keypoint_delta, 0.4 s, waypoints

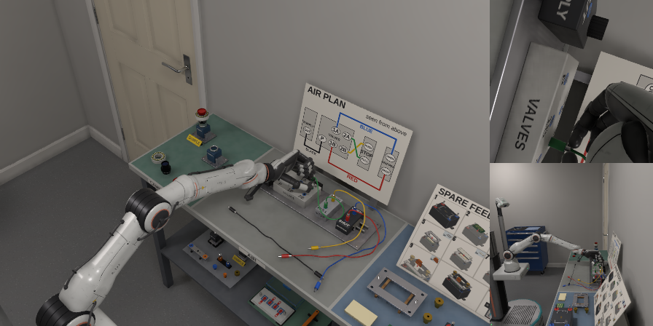R 240 1231 1279, 91 36 -22, 23 0 97, 0, tips 26 51 154, 26 81 155, 9 62 97, -14 58 86, -30 57 78. Base. Camera 1307, -1 66 75, 100 1 0

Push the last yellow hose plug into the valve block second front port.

R500501500497500489502501512t498492501i498509502m500499505r500498508l500500503 B500500500
